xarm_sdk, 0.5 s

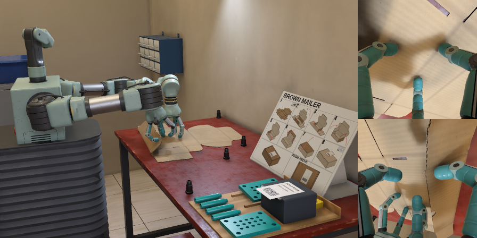R 515 19 51, 31 8 -95, -72 67 -19, 53, tips 0 -33 134, 34 15 133, -29 16 135. L 588 155 16, 1 0 -100, 49 87 0, 72, tips 0 45 146, 38 -20 145, -40 -22 145. Base. Camera 123 -1682 604, 25 93 -26, 96 -27 -3
right.set_servo_cartesian([514.6, 19.0, 50.8, -168.9, 15.4, -130.0])
right.set_gripper_position(319)
right.move_thumb(0.0, -33.3, 134.3)
right.move_index(34.0, 15.5, 132.7)
right.move_middle(-29.0, 16.4, 134.9)
left.set_servo_cartesian([587.9, 155.2, 16.2, 179.8, 0.5, 150.4])
left.set_gripper_position(433)
left.move_thumb(0.0, 44.8, 146.0)
left.move_index(37.5, -19.5, 144.6)
left.move_middle(-40.0, -21.6, 145.3)
base.move(0.0, 0.0, 0.0)

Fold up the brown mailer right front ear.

right.set_servo_cartesian([515.5, 37.7, 36.4, -162.1, 4.5, -96.9])
right.set_gripper_position(243)
right.move_thumb(0.0, -33.6, 134.3)
right.move_index(24.6, 19.8, 136.3)
right.move_middle(-29.7, 16.9, 134.7)
left.set_servo_cartesian([586.3, 156.6, 0.3, 180.0, -0.1, 150.5])
left.set_gripper_position(470)
left.move_thumb(0.0, 47.1, 146.8)
left.move_index(40.1, -23.2, 146.6)
left.move_middle(-40.4, -23.3, 146.3)
base.move(-0.1, -0.1, 0.0)
